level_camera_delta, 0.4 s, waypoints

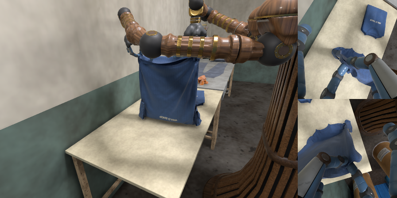R 266 165 1037, 0 100 0, -11 0 -99, 0, tips 0 -11 175, 116 0 177, 1 8 173, -116 0 177. L -76 164 1205, 21 87 45, 67 -46 58, 0, tips 0 11 175, 116 0 176, 0 -9 173, -115 0 177. Base. Camera 1492, -2 39 92, 100 6 0

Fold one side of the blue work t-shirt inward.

R483537468499500501501t500517488i500500500m499476482r500500500 L484537468493500502500t500482488i500500500m499524482r499500500 B500500500
